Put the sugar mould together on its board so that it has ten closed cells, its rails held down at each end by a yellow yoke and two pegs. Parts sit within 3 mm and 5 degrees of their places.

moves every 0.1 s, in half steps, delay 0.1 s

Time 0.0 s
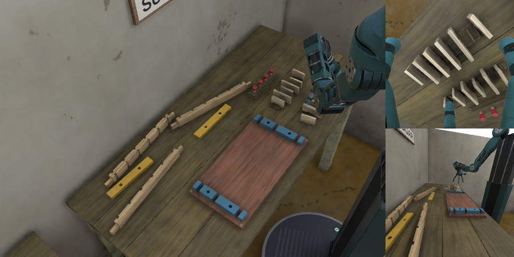C550 R613786527500600500405500532148t500416653i573542653m427542653e597738467

hold
B505500497
B517500489
B532499479
B545499470
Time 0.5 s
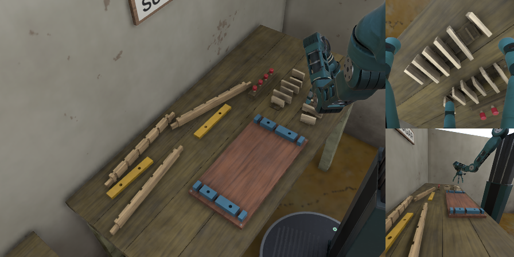C550 R612786528499600500406499534148t500416653i573542653m427542653e595738469

B553498465
R493502505 B556498463
B552498466
B543499474
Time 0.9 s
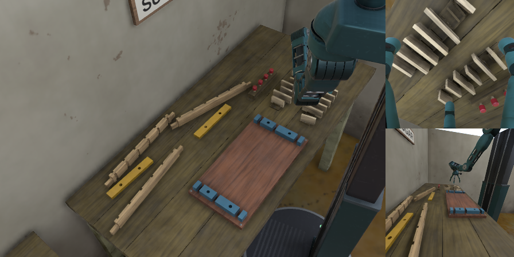C550 R601786537500600500410500544148t500416653i573542653m427542653e581738478

B529499482
R505498495 B513500492
hold
hold
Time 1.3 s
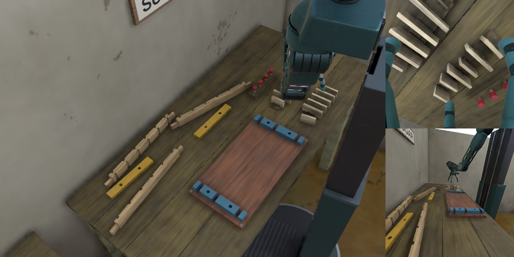C550 R597787542500600500412500548148t500416653i573542653m427542653e572738485

hold
hold
hold
hold
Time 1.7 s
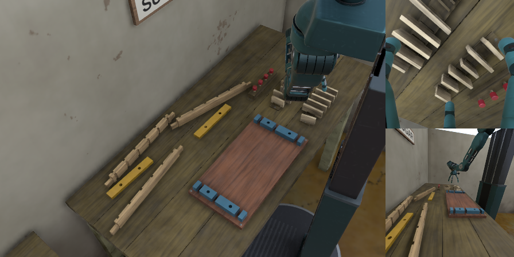C550 R598786541500600500412500548148t500416653i573542653m427542653e572738485

hold
hold
R492500498500496500500t500502500i498499500m502499500
R478502500500490500500t500508500i493496500m507496500
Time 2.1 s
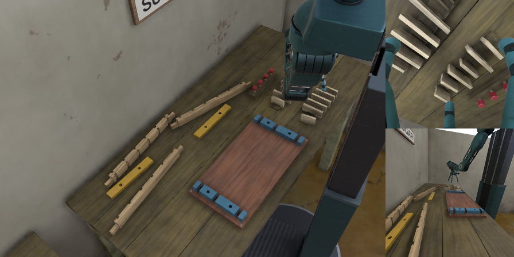C550 R597786541500600500412500548148t500416653i573542653m427542653e572738485

R456504504500480500500t500512500i490494500m510494500
R440504505500472500500t500511500i490495500m510495500
R428506504500466500500t500508500i491495500m509495500
R422506501500464500500t500505500i491495500m509495500
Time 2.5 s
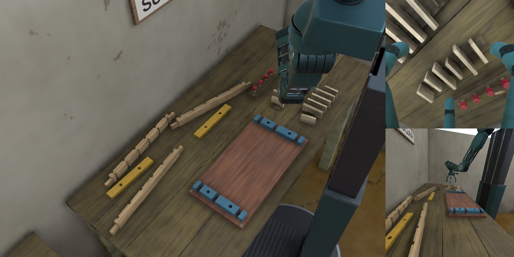C550 R587787542500600500405500533126t500429653i562536653m438536653e568739483

R420506503500464500500t500505500i491495500m509495500
R420508503500464500500t500506500i491495500m509495500
R420508503500464502500t500507500i491495500m509495500
R420506505500464502500t500508500i490494500m510494500
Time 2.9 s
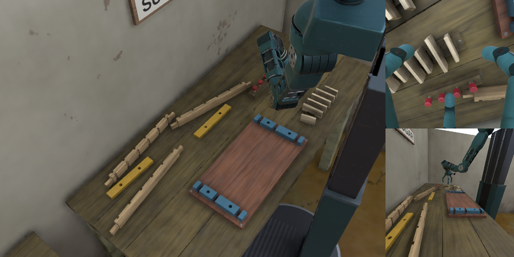C550 R570789542500600500400500506105t500436653i551529653m449529653e561741479

R422506505500462500500t500508500i490494500m510494500
R422508503502462500500t500508500i490494500m510494500
R420508503500464502500t500508500i490494500m510494500
R420506503500464502500t500508500i489494500m511494500
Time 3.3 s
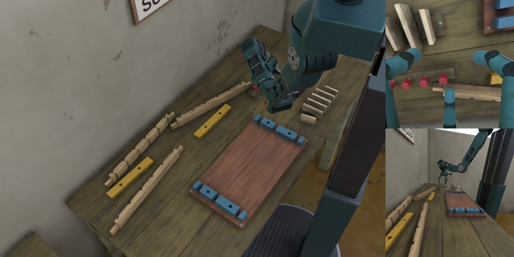C550 R553790543500600500402500478080t500446653i539523653m461523653e555742477

R420506505500464500500t500510500i489494500m511494500
R420508505500462500500t500512500i495497500m505497500
R420506505502462502500t500512500i496498500m504498500
R422506503502464502500t500509499
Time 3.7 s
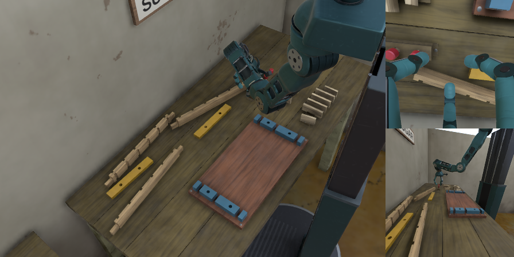C550 R536792544501600499412500452056t500459653i529517653m471517653e549741476

R422506503500464500500t500506498i489494497m511494497
R420506503500464500500t500503500i499499500m501499500
R420508505500464502500t500502500i497498499m503498499
R420510505500464502500t500509498i492495497m508495497
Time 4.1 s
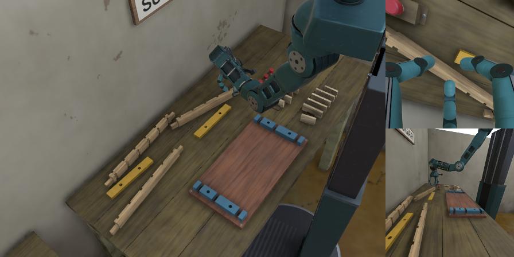C550 R518793544501600500428500430043t500466652i524514652m476514652e542739477

R422514503500464500500t500502500i503502500m497502500
R428518502502466500500i505503501m495503501
R440526503502472502500
R455532501500478502500
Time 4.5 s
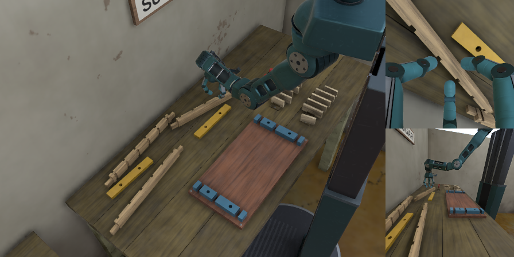C550 R502797545501600500448500414043t500469652i525515652m475515652e535736478

R475530501
R492522500500496500500
R500512502
hold
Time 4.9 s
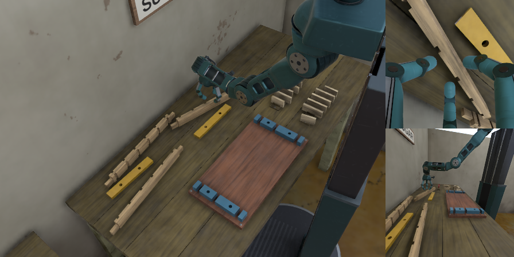C550 R498802545501600499455500411046t500469652i527516652m473516652e532733480

hold
hold
R500506498
R500514500
R500524500502500500500
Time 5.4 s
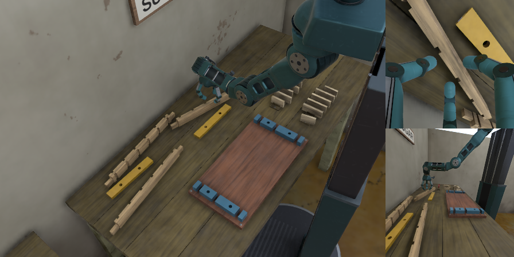C550 R498803545500600500455500411046t500469652i527516652m473516652e532733480

R500530500
R500526500
R500516500
R500506500
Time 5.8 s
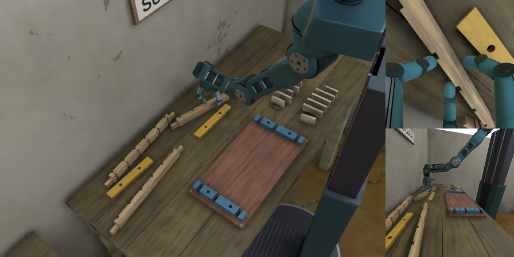C550 R498809545500600500455500411046t500469652i527516652m473516652e531732481

hold
hold
R500500500t500505500i496497500m504497500
Rt500510500i491495500m509495500
Rt500502499i497498499m503498499
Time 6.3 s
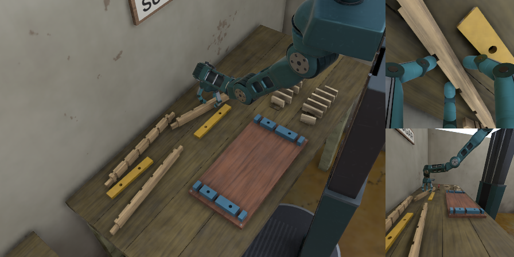C550 R498810545500600501455501411045t500470652i526515652m473515652e531732481

Rt500507497i490494496m510494496
Rt500512496i484491493m516491493
Rt500509498i490494496m511494496
R500494500t500507498i489493495m510494496
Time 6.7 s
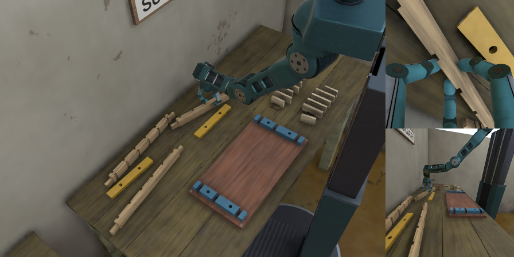C550 R498810545500600501455501411027t500478650i520511651m482510650e531732481

R500484500t500506498i487492494
R500466500
R500444500t500505498
R500432500t500506497i486492493m509495495
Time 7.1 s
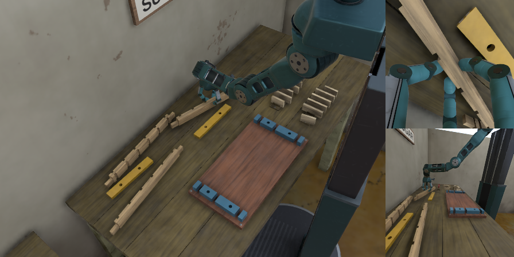C550 R498806545500600501455501411024t500481650i520512652m484509650e531733480

R500432500t500507496i484491492m511494494
R500444500t500508496i482489491m512493493
R500462500t500508496i481489490m513493493
R500480500
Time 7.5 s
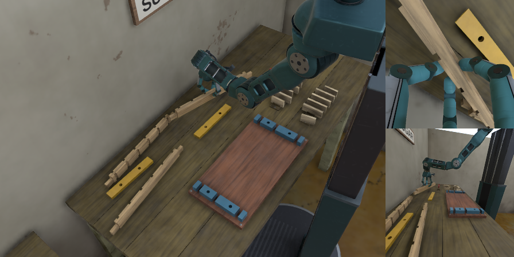C550 R498793545500600501455501411022t500483649i521512652m485508649e533734479

R500492500
hold
hold
B496500501
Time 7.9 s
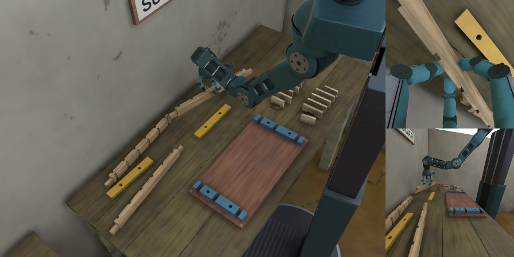C550 R498790545500600501455501411022t500483649i521512652m486508649e533734479

B486500504
R502498498500500502500 B471500509
B457499513
B447499517
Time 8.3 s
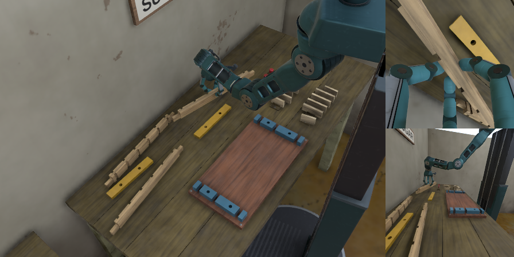C550 R502791541500600500456500410022t500483649i521512652m486508649e537734476

B442499517
B441499516
R498500502 B445499515
B454499513
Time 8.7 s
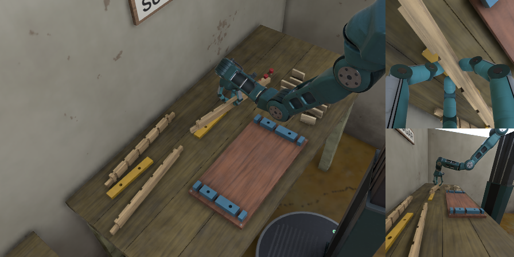C550 R521790524499600500461500408022t500483649i521512652m486508649e557734462

B466499510
B481500505
hold
hold
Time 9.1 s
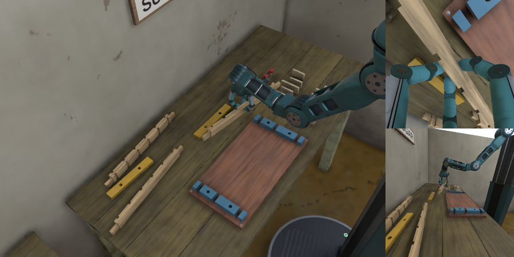C550 R529790516499600501463500407022t500483649i521512652m486508649e569734454

hold
hold
hold
hold
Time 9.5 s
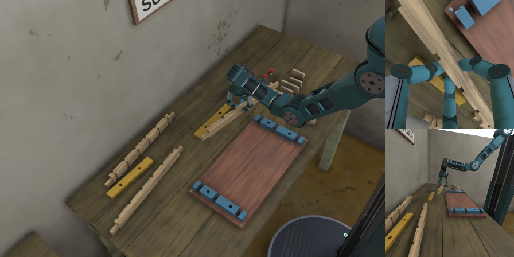C550 R528791518500600500463500407022t500483649i521512652m486508649e569734454

R507496487
R505500473500498500500
R510502449498496500500
R516500430498494498500
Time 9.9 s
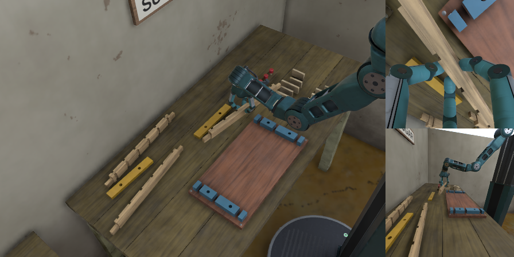C550 R529790513499600500464500407022t500483649i521512652m486508649e571736452

R522500419498492498500
R525498413498492500500
R525498413496494499500
R523500415496494497500
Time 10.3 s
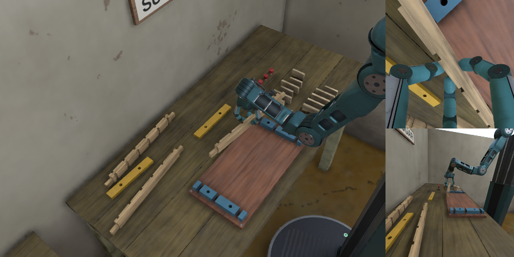C550 R534790496500600499469499405022t500483649i521512652m486508649e579743441

R520502416496492497500
R520502416496492499500
R523500415498494500500
R523500413498494498500
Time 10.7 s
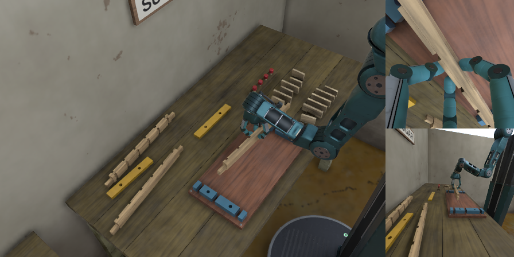C550 R539791478501600498474498403022t500483649i521512652m486508649e588747430

R523502415496492497500
R522502417496492499500
R522506417496494499500
R520510420496494497500
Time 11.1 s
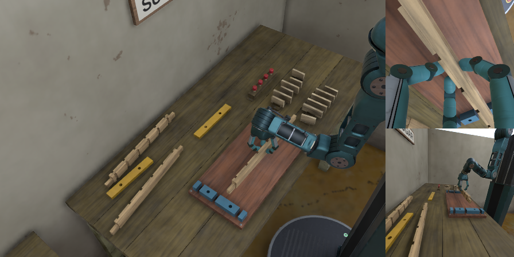C550 R544791459502600497479497402022t500483649i521512652m486508649e598749423

R517516434498494498500
R514520450498496500500
R508518469
R503514484498498500500
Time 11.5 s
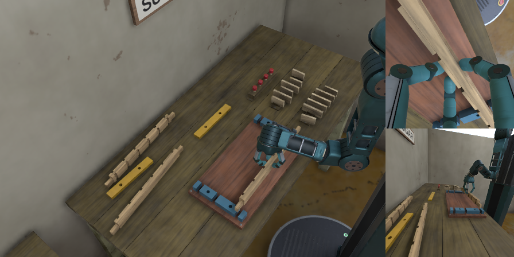C550 R548795446503600496483497402022t500483649i521512652m486508649e606750420

R501510494
hold
hold
hold
R500502500498502500500
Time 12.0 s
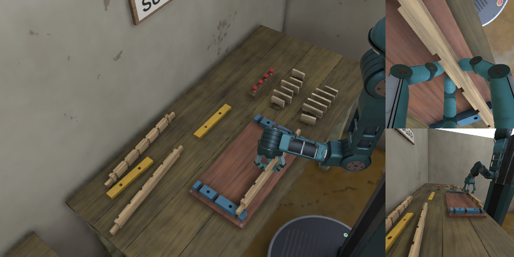C550 R548796445504600496483496401022t500483649i521512652m486508649e607750420

R500508500498504500500
R500510500
R500508500500502500500
R500506500
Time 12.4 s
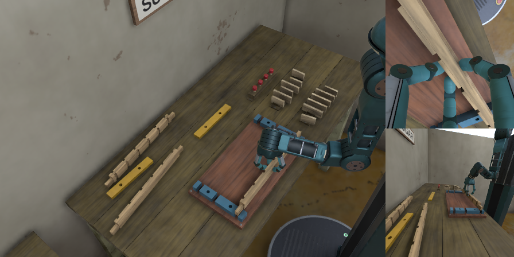C550 R548798445504600495482495402022t500483649i521512652m486508649e607750420

R500506500
R500504498
R498504498
hold
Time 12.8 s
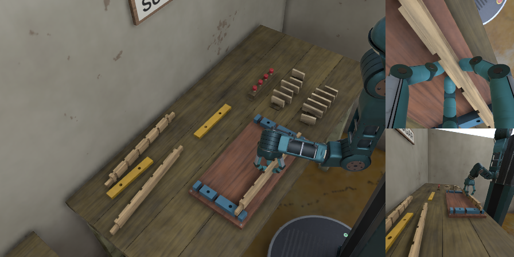C550 R548799445504600495481495402022t500483649i521512652m486508649e607750420

R498502500
R500504500
R500506500
R500504500
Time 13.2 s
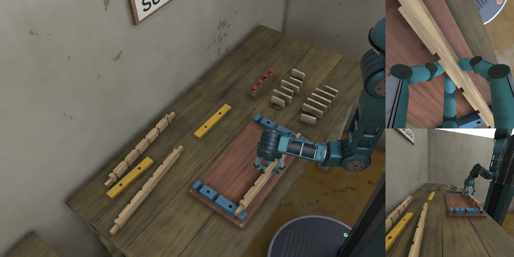C550 R548801445504600495481495402021t500483649i521512652m486508649e607750420

hold
hold
R500508500502500498500
R500516500
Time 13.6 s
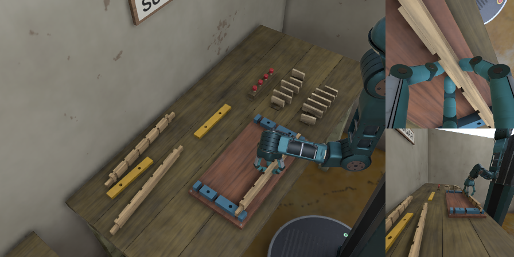C550 R548801445504600495481495402021t500483649i521512652m486508649e607750420

R500516500502500498500
R500510500
R500506500
hold
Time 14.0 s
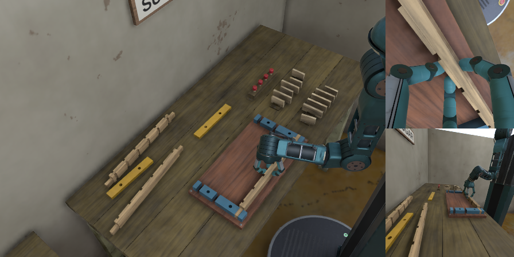C550 R548804445505600496481497402021t500484649i521512652m487508649e607750420

hold
R500498500
hold
Rt500502499i486492494m505497497
Rt500492502i498499498m494503501
Rt500485503i506503500m487508503
Rt500485503i507504500m486508503
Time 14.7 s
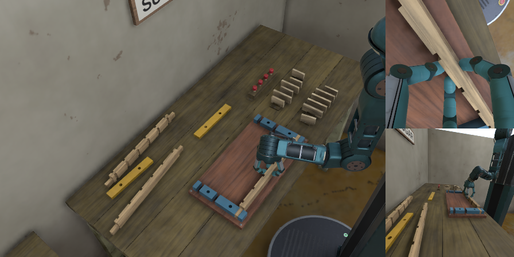C550 R548804445505600496481497402023t500482649i521512652m486508649e607750420

Ri507504501m488507503
Rt500497501i503502501m495503501
Rm499501500
hold
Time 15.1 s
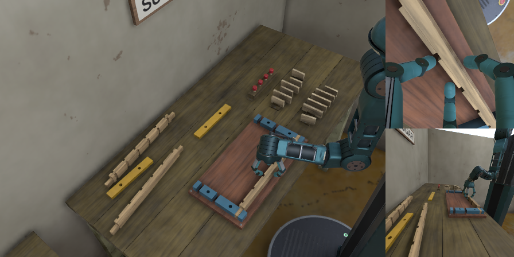C550 R548804445505600496481497402049t500468653i528516653m472516652e607750420

R500498500
R500496500
R500492500
R500486500
R500476500
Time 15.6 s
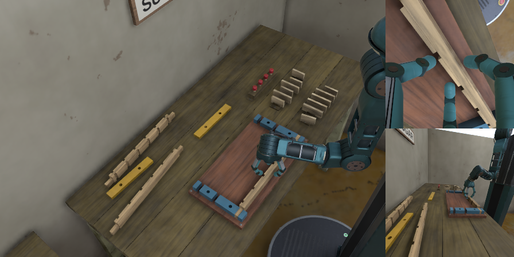C550 R548803445505600496481497402049t500468653i528516653m472516652e607750420

R500470500
R500474500
R500482500
hold
